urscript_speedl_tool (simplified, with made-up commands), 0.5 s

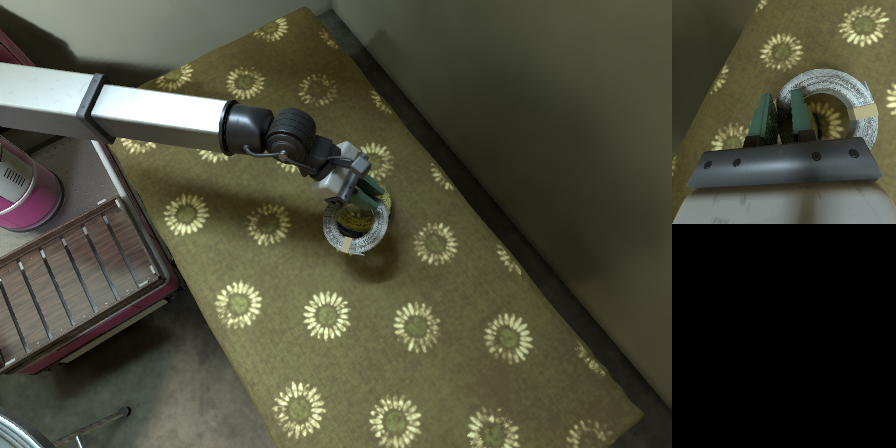R 68 704 302, 75 58 -33, -41 0 -91, 19. Camera 1571, 1 94 33, 100 -1 0

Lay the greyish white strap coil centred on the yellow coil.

speedl(in_tool([-0.072, -0.109, 0.022, 0.07, 0.00, -0.03]), a=5)
rq_move(215)
